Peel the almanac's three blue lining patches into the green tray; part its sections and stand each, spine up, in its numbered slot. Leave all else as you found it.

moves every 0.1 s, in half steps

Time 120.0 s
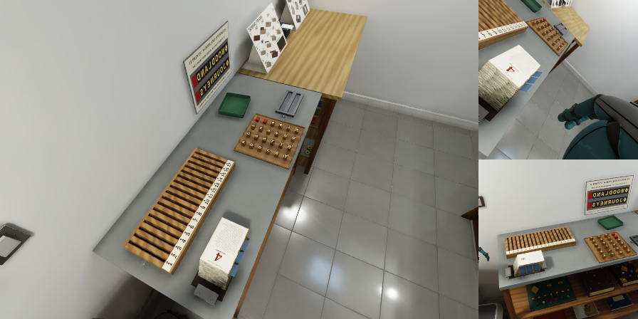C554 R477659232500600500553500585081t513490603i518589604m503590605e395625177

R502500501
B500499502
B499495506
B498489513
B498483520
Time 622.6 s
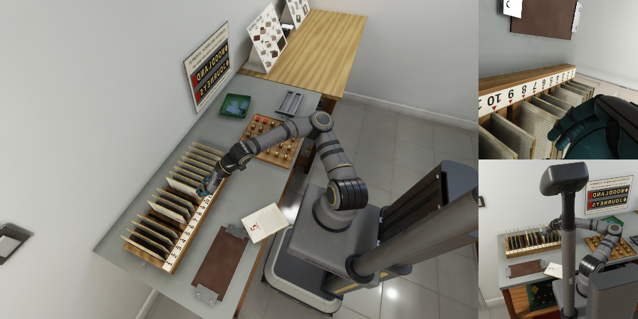C554 R458685353429562534476523406021t512523604i518557605m503556605e565652398

R567490370542470481500
R565492369539470480500t500499500
R565494369539470480500
R565496369539470480500
R565496369540470482500e432440430
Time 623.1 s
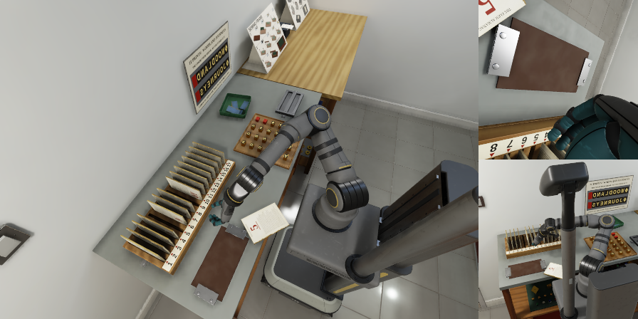C554 R471683327430562537500550414022t512522604i518557605m503556605e556637389

R565496369540470482500
R563496369540470482500
R563498369540470482500
R562498368540470482500
R562500368540470482500
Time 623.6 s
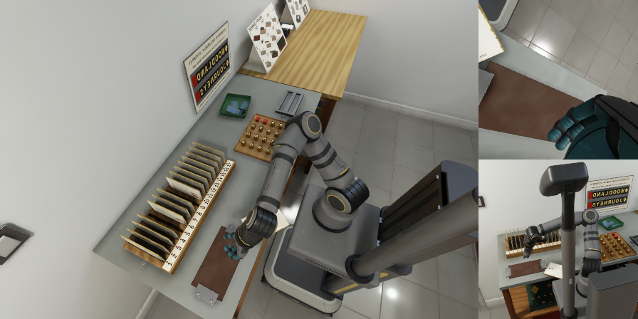C554 R483683300430560539523571433022t512522604i518557605m503556605e542626370

R564498367540470482500e434480363
R564498367539468480500
R563500369537470481500
R556500384534472482500
R549500402529478487500
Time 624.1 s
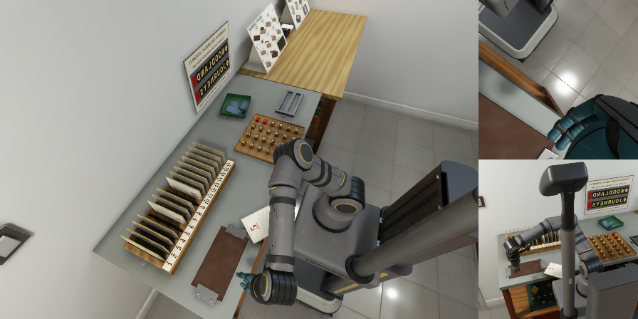C554 R495683275430558541544581461022t512522604i518557605m503556605e531624342

R537500428522482490500
R527500450515488493500
R516500473507492497500
hold
hold
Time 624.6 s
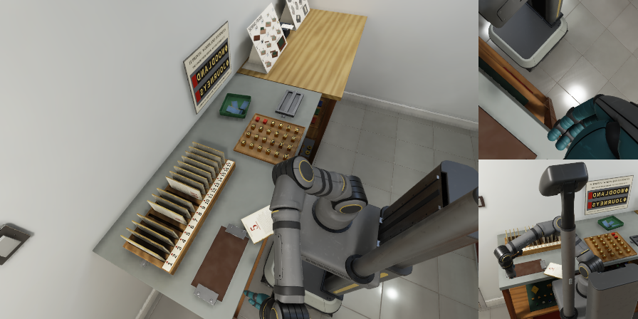C554 R500683266429557541550582471022t512522604i518557605m503556605e529626329

R500498500
R498498501500500500500
hold
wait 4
R500498504
hold
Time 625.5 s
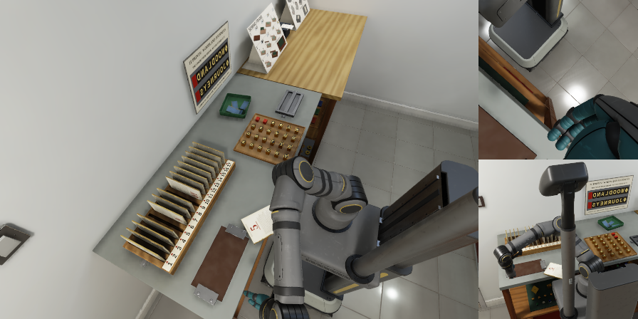C554 R499683266429557541550582471022t512522604i518557605m503556605e529626329

hold
R499500503
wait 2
B500497500
B500488500
B500475499
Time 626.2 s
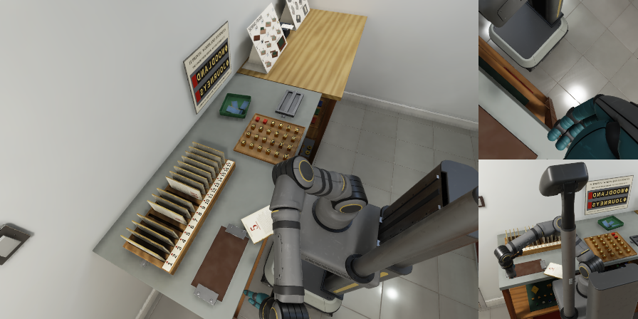C554 R500684267429557541550582471022t512522604i518557605m503556605e529626330

B499461499
B499449499
B499441499
B499436498
B499434498
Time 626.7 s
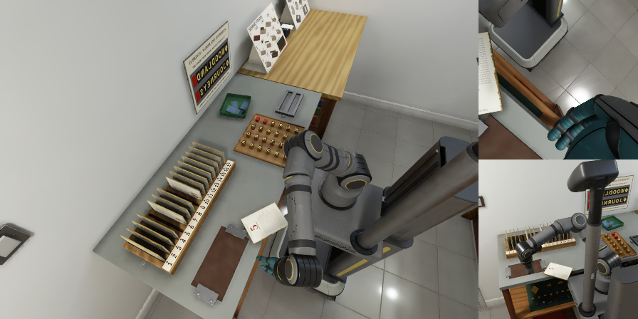C554 R511683291429557542549582471022t512522604i518557605m503556605e541626354

B499434498
B499438499
B499445499
B499455499
B499466499
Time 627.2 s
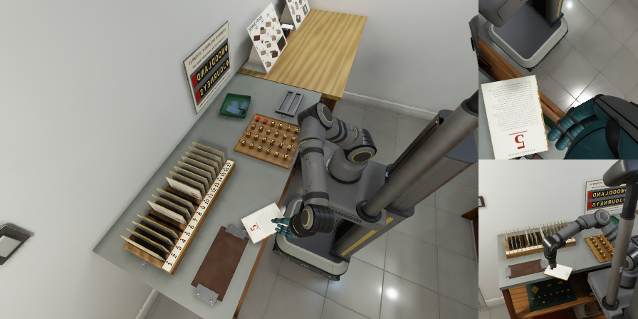C554 R524683319430557542549582471022t512522604i518557605m503556605e554626381

B499480500
hold
hold
hold
hold
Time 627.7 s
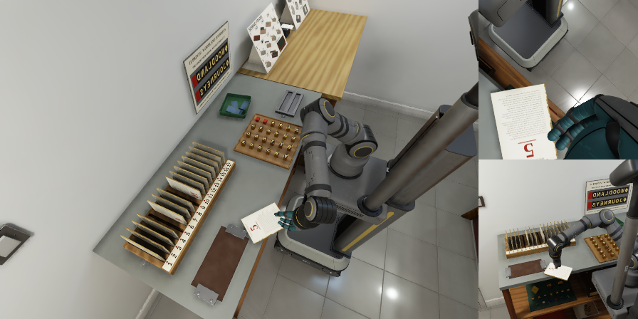C554 R526683322430557542549582471022t512522604i518557605m503556605e556626385

hold
R496504511497494495500
R490510516497486488500
R487514524497482484500
R484516527496478482500
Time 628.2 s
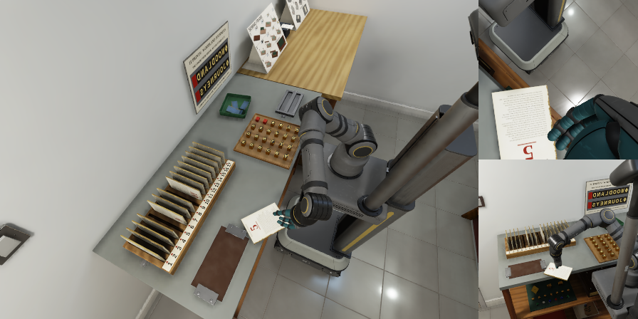C554 R525685324430561537555579473022t512522604i518557605m503556605e555627388

R479524534495476480500
R473532542494474478500
R468538549496472478500
R464542550495472476500
R464544550495472476500
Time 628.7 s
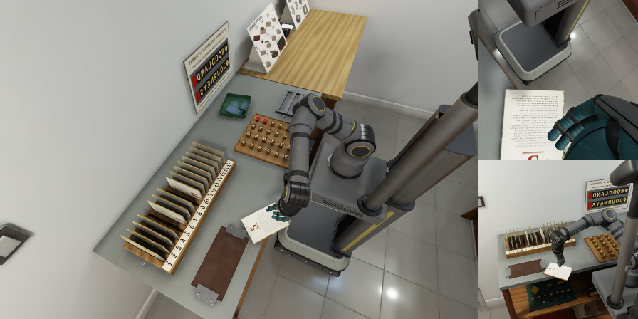C554 R520691331435572523570569482022t512522604i518557605m503556605e552632397

R464544550493474477500
R467544551494474478500
R466544549494474478500
R466546549497474479500
R465548548497474479500
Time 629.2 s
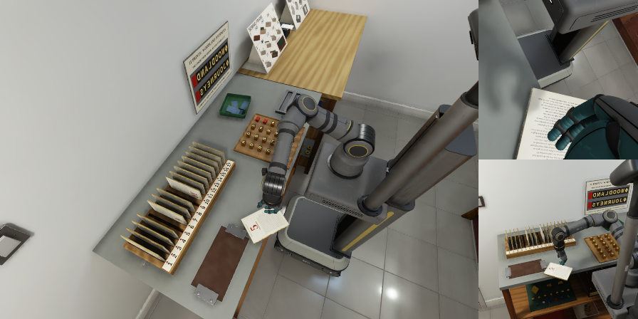C554 R513701340444582509582557493022t512522604i518557605m503556605e549639406

R467548547497476479500e488546526
R469548546495476480500e486550522
R470548543495476480500
R473548537496478482500
R480542527498482486500
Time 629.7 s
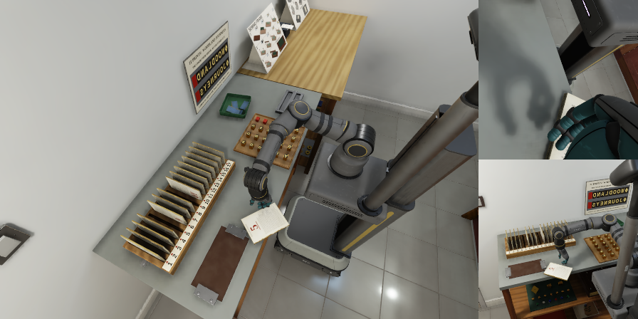C554 R507711349456590498589544506022t512522604i518557605m503556605e547649410

R489530514498488490500
R500518496
R509508482
R513502476
R513500476
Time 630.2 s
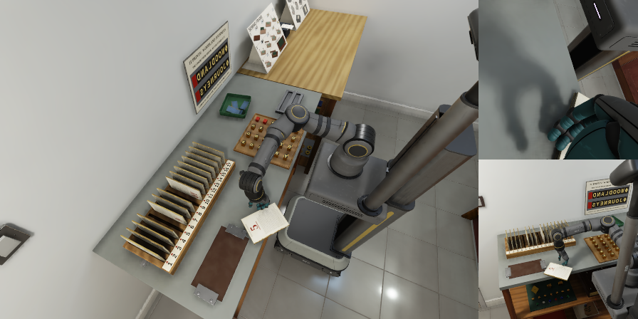C554 R507715348460591495591541511022t512522604i518557605m503556605e545652409

R508498485
hold
hold
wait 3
R503498501
hold
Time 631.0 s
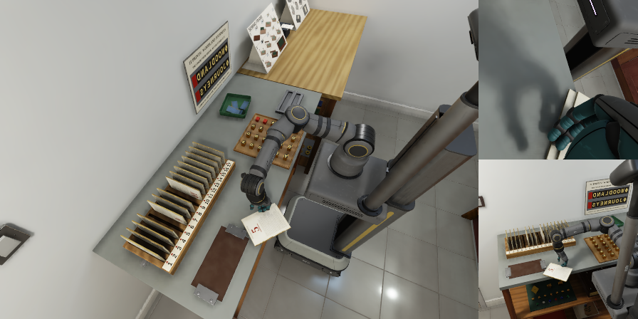C554 R508715346460591495591541511022t512522604i518557605m504556605e545652407

hold
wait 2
R505500496
R507500488
R513500476
R517498470
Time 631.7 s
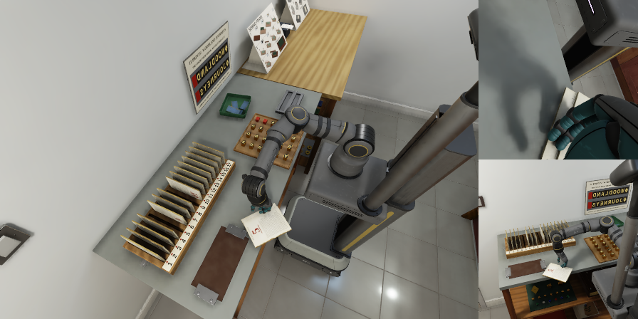C554 R509715344460591495591541511022t512522604i518557605m504556605e545652406

R518488472500502504500
R519478475501506511500
R536468463502518528500
R553464444505528544500
R570466423507538556500e517434452
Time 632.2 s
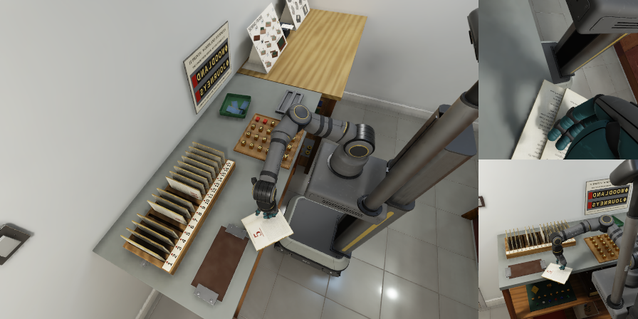C554 R514711337449586500586551505022t512522604i518557605m504556605e546646404

R577474410505540562500
R578484403503542563500
R575490402503540563500
R564494412503534552500
R551498429502526541500
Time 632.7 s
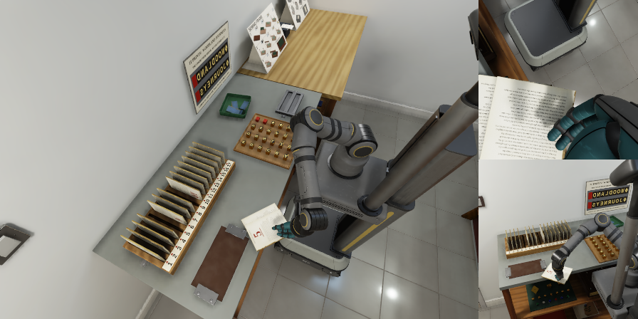C554 R527707319421557521556582488022t512522604i518557605m504556605e550635384

R530500457500516524500
hold
hold
hold
hold
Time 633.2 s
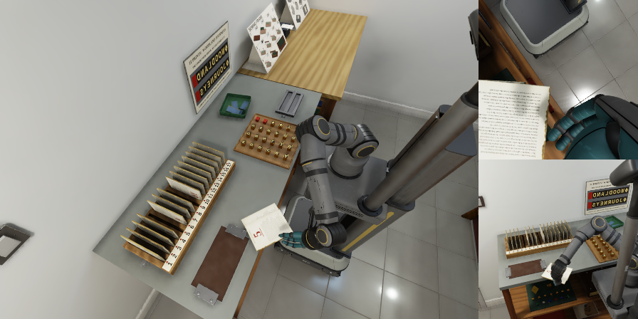C554 R531707313417548527546587485022t512522604i518557605m504556605e552635375

R501510497500492500500
R500522491501482502500
R500532487499474503500
R500538487500472504500
R499546494499480503500e488524494
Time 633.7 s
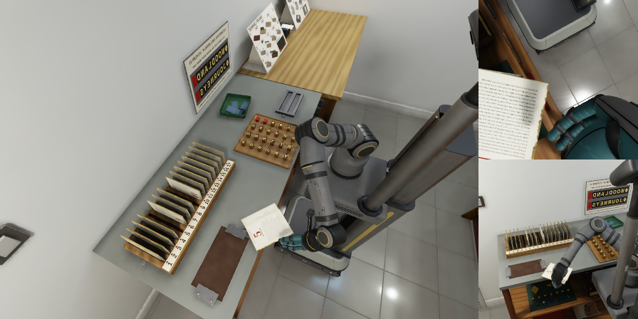C554 R531712310413547516546588491022t512522604i518557605m504556605e552636374

R498554501
R493546517
R488532530
R482516542
R481506544t500503500i500499500m500498500
